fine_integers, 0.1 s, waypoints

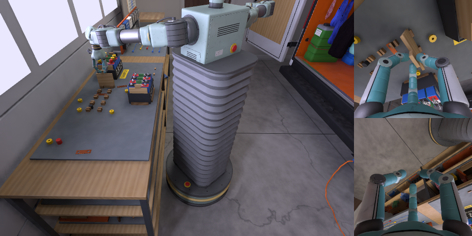R 329 -422 232, 0 0 -100, 33 94 0, 34, tips 0 -25 146, 22 12 147, -22 12 147. L 630 384 147, 0 0 -100, 77 -63 0, 17, tips 0 17 147, 14 -8 147, -14 -8 147. Base. Camera -625 749 729, 60 -49 -64, -63 -78 1
32862,-42199,23158,-5251,-30956,-8,3414,0,-2524,14640,2180,1249,14679,-2152,1242,14688,63031,38439,14727,-28373,-13415,-2,1726,0,1667,14677,1432,-843,14704,-1432,-841,14703,0,0,0

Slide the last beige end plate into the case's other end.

32827,-42158,23186,-5296,-30964,67,3458,0,-2495,14640,2223,1308,14681,-2222,1289,14697,63029,38404,14829,-28461,-13433,45,0,0,1525,14601,664,-394,14637,-1159,-650,14619,2,-15,-5
